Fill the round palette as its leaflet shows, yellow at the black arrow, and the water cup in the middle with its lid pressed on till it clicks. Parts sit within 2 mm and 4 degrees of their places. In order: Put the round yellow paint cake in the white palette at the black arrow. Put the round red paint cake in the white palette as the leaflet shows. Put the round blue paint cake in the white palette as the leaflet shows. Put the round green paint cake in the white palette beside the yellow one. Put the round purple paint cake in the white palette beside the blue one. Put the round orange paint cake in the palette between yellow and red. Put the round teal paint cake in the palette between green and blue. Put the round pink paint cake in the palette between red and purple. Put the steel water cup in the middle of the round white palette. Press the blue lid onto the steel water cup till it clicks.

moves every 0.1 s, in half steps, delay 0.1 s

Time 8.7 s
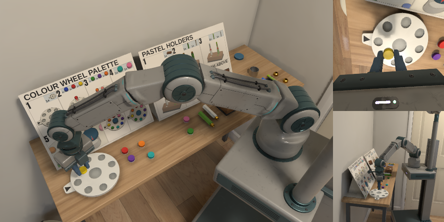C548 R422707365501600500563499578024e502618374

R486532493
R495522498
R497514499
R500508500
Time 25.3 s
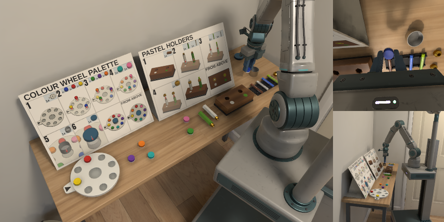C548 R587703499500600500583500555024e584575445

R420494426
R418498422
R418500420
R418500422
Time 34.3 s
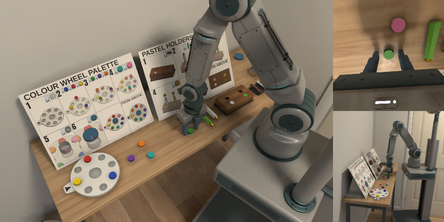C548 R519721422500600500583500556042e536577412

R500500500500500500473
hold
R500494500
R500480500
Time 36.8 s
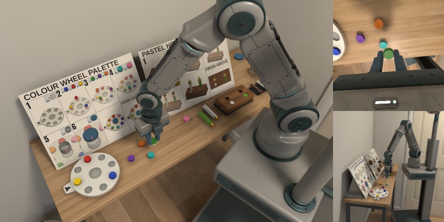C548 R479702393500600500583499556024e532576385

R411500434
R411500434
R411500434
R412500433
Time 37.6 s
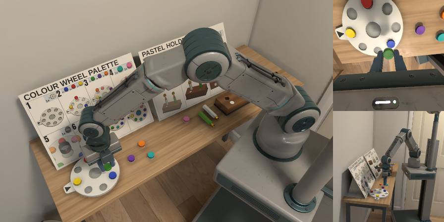C548 R441703365500600501583499556024e513598371

R438532453
R458538468
R478534485
R489528494
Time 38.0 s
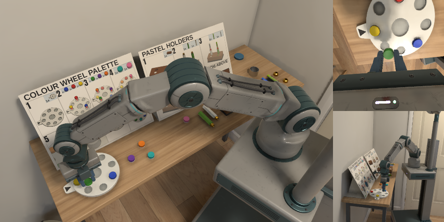C548 R429709356500600501583499556024e506611367

R497520499
R500514500
hold
hold
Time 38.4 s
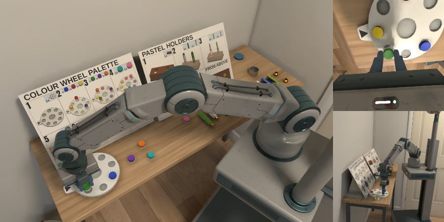C548 R428713356500600500583500556024e505613367

hold
hold
R501508502
R499518503
R499522503
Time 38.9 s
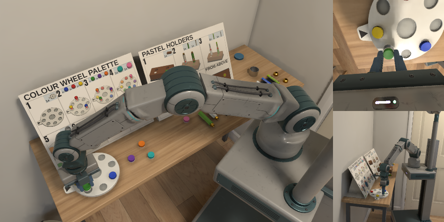C548 R429714356500600500583500556024e505614367

R500518500
R502514499
R500510500
hold
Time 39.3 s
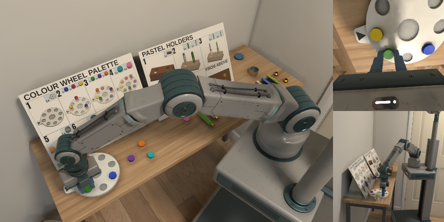C548 R428718356500600500583500556024e504616367

hold
hold
R500500500500500500514
R500500500500500500512
hold
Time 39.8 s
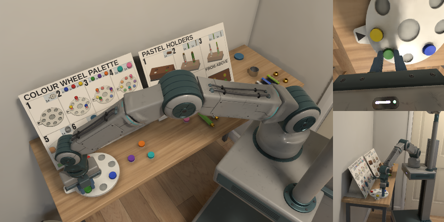C548 R428718356500600500583500556038e504616367

hold
R501490502
R501470502
R512450512500500500503
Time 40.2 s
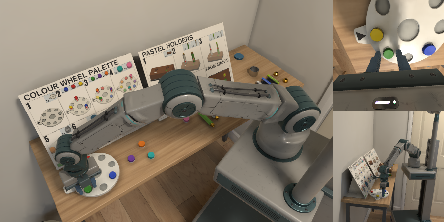C548 R428716356500600500583500556036e505615367

R533438531
R553446553500500500503
R569468568
R575490574
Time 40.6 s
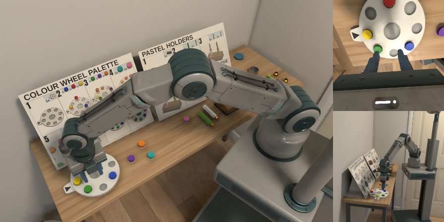C548 R438706366500600500583500556042e512599372

R579498577
R579500577
R576502576
R567512565500500500505
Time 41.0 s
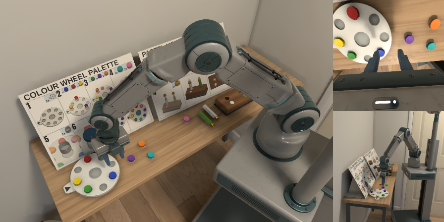C548 R454706382500600500583500556042e519588380

R552522550
R533526531501500497497
R516526517
R507522506
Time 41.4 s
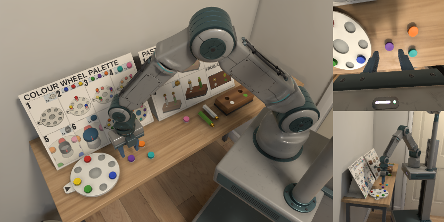C548 R462711389500600500583500556045e520587384

R501516502
R500510500
hold
hold
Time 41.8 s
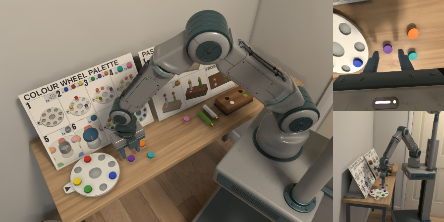C548 R462714389501600500583499556045e519588384

hold
R498514501
R497530499
R497534499
R500526500
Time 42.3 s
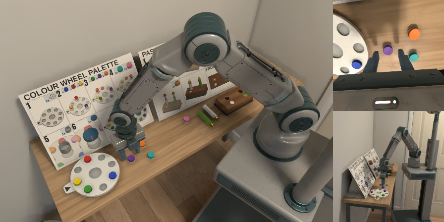C548 R462717389501600500583499556045e516591384

R500516500
R502510499
R500506500
hold
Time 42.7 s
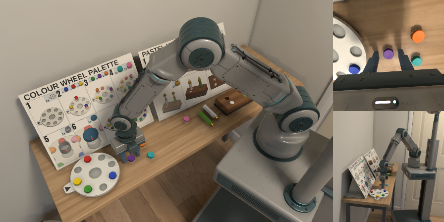C548 R462721389501600500583499556045e515592384

hold
R500498500500500500460
R500498500500500500460
R500500500500500500470
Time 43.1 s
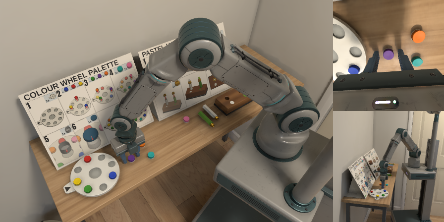C548 R462721389501600500583499556025e515592384

hold
R502498499
R502488499
R500474500
R501458502
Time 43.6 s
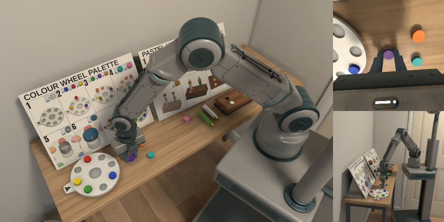C548 R462720389500600500583499556024e516592384

R500452500
R500456500
R500466500
R500482500
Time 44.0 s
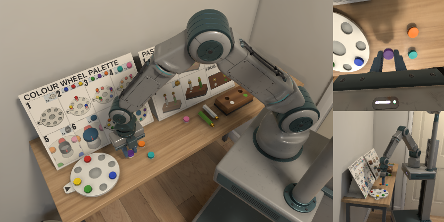C548 R462710389500600500583499556024e521586384

hold
hold
hold
R482492495
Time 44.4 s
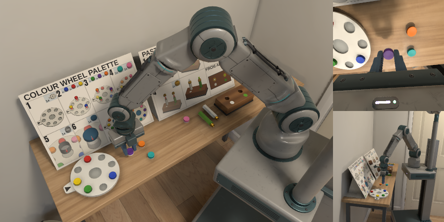C548 R462709389501600500583499556024e521586384

R461486486
R438490477
R429502472
R439514474
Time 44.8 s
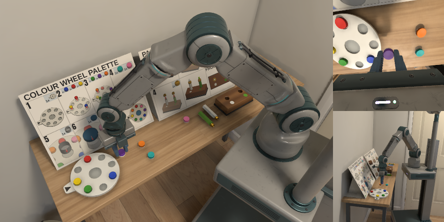C548 R451707385501600501583499556024e517591382

R457522481499500503500
R476522491
R490520498
R497516499
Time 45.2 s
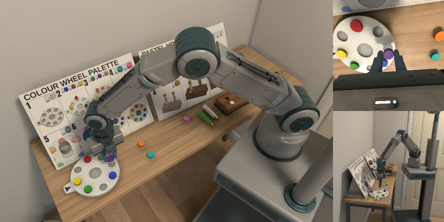C548 R445712382500600500583500556024e512597380

R500512500
hold
hold
hold
R503510501
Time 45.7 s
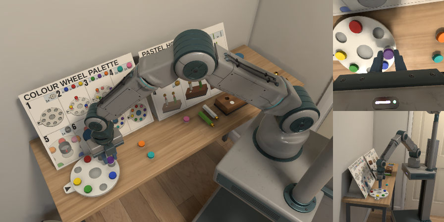C548 R445713382500600500583500556024e512598380

R503520501
R502524499
R500520500
R500514500
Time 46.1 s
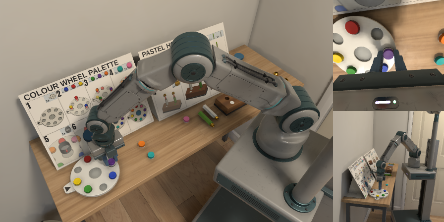C548 R445717382500600500583500556024e510600380

R500510500
hold
hold
R501502502500500500514
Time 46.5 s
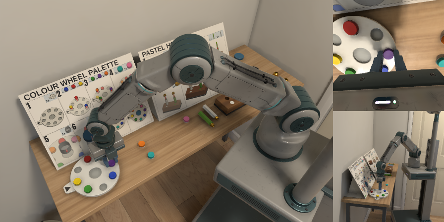C548 R445718382500600500583500556024e510601380

R501502502500500500511
hold
hold
R500496500
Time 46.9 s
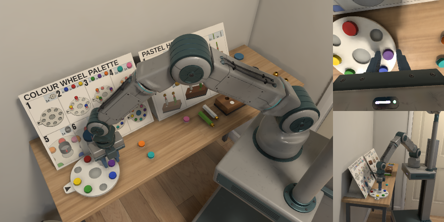C548 R445719382500600500583500556035e510601380

R500480500
R504462505503500501505
R522448521
R543446540503500503504
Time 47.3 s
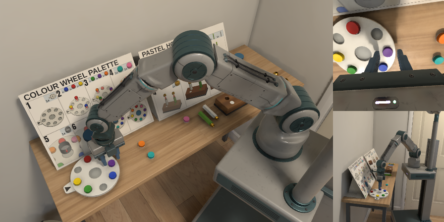C548 R446714383499600501583500556040e511598380

R563460560505500502500
R575482568505500502500
R576498570505500502500
R573504569505500502500
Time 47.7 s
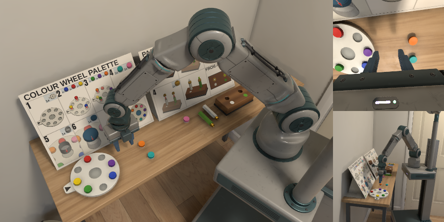C548 R461707397497600505583500556044e522585385

R559510555505500502500
R543516538503500503500
R523522523503500503500
R512522512
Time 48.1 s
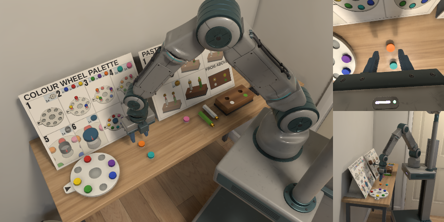C548 R470710405495600507583500556044e525582388

R504518505503500501500
R501512502
R500506500
hold
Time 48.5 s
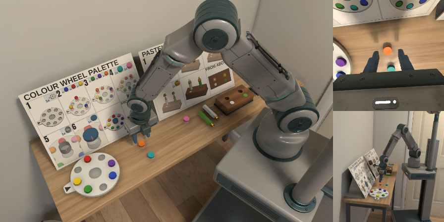C548 R471713406494599508583500556044e524583389

hold
R499516498
R497530497
R497534497
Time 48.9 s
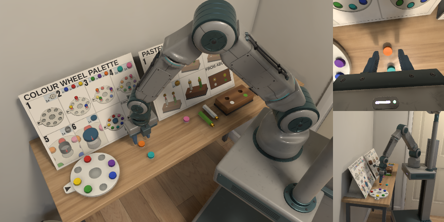C548 R471715406494599508583500556044e523584388

R497526499
R502516499
R500510500
R500506500
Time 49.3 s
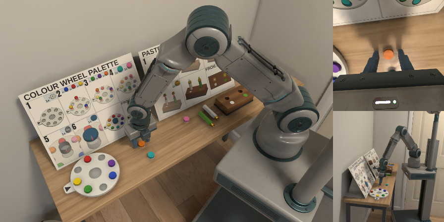C548 R470720406494599508583500556044e519587388

hold
hold
R500500500500500500460
R500500500500500500460
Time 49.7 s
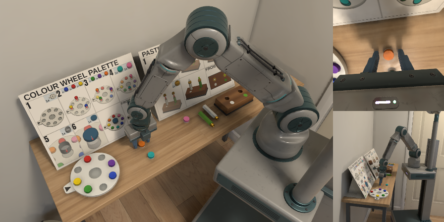C548 R470721406494599508583500556030e519588389

R500500500500500500470
hold
R500496500
R500486500
R500474500
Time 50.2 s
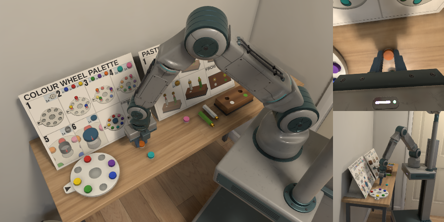C548 R470720406494599508583500556024e519587388

R502460499
R503452501
R501456502
R500466500
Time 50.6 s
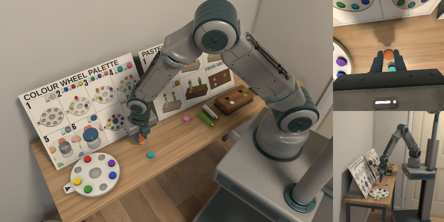C548 R470711406494599508583500556024e525582388

R498482501
hold
hold
hold
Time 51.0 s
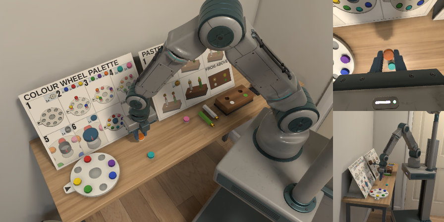C548 R470709406494599509583500556024e526581388

R486482493
R469464483
R442468466
R421486453
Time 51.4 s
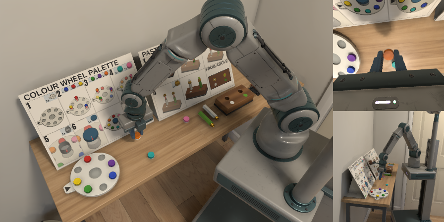C548 R464703403494599509583500555024e526581386

R408500448
R405502447
R406500449
R406500449
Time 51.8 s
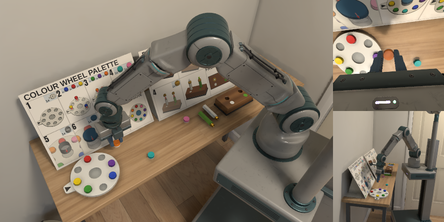C548 R445703392495599509583499555024e517591380

R405500447
R408502448
R410510452
R415520454
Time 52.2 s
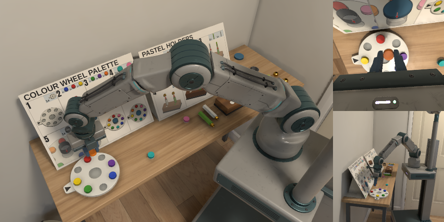C548 R425704382495599509583499555024e507606376

R435530465
R457534477
R478530490498500501500
R489524496
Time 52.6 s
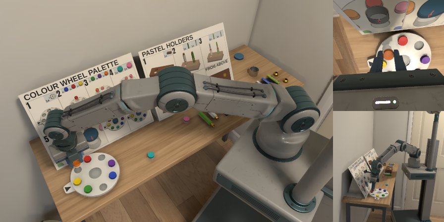C548 R415710376495599509583500555024e501621374

R497518499
R500512500
hold
R500502500
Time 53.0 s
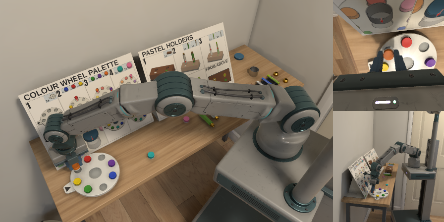C548 R415713376495600508583500555024e500624375

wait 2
R501508502
R501518502
R501522502
R500518500
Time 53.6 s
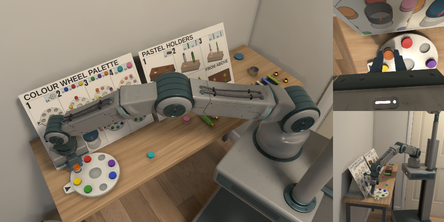C548 R415715376495600508583500555024e500625375

R502512499
R502510499
hold
hold
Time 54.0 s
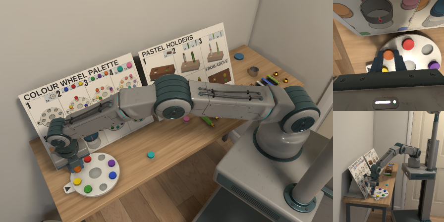C548 R415718376495600508583500555024e499626374

R501502502500500500515
R501502502500500500512
hold
hold
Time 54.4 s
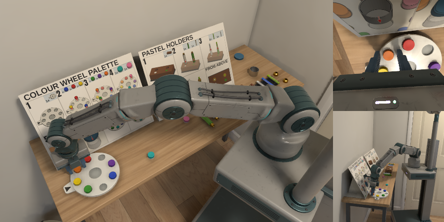C548 R415719376495600508583500555036e499626374

R500496500
R500480500
R504460500
R527438506497500499505
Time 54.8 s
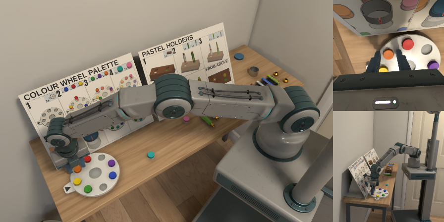C548 R415715376495600508583500555036e500623374

R551430513
R577444521497500497500
R596468526
R606488528498500496500
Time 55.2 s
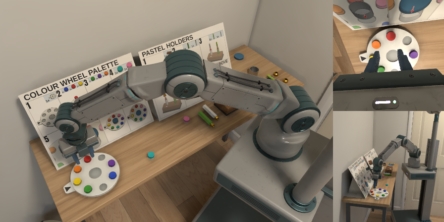C548 R430704380496600506583500555041e509603376

R608494528497500497503
R608498528497500497500
R607498530497500497500
R607500530
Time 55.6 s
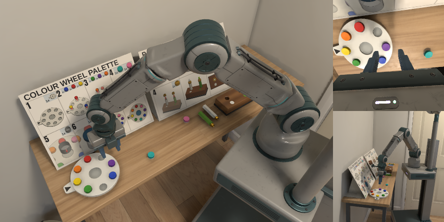C548 R452703385497600504583501556044e520587380

R607500530498500496500
R604508529498500494500
R598516525
R576528520497500497500
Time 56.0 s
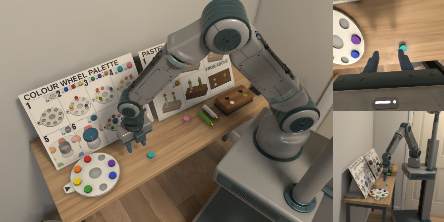C548 R473705391499600502583500556044e529578384

R552534515
R528532510
R514526503499502498500
R504518500
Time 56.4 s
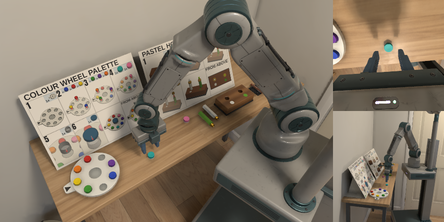C548 R481711393499600501583500555044e528579386

R500514500499500498500
R498508501
R500502500
hold
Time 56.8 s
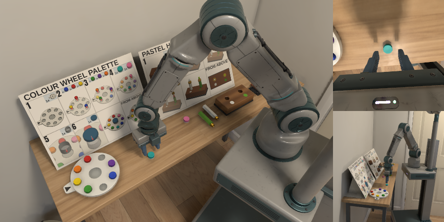C548 R481713393500600500583500556044e527580387

hold
R499516498
R497532499
R497534499
R498526501
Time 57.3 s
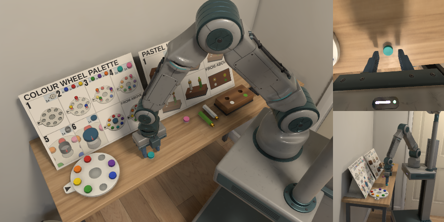C548 R480718393500600500583499555044e523583387

R500516500
R500510500
R500506500
hold
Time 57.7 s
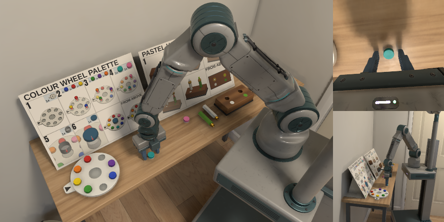C548 R480721393500600500583500556044e522585387

hold
R500500500500500500460
R500498500500500500460
R500498500500500500473
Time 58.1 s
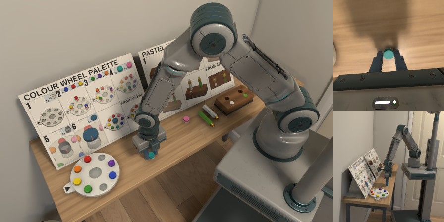C548 R480721393500600500583500556024e522585387

hold
hold
R500488500
R500474500
R503458501
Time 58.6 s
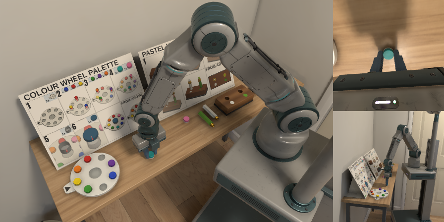C548 R480719393500600500583500555024e522584387

R502452499
R500456500
R500468500
R500482500
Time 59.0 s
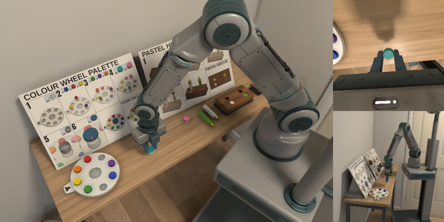C548 R480710393500600500583500556024e529578386

hold
hold
hold
R487484490
R470470476
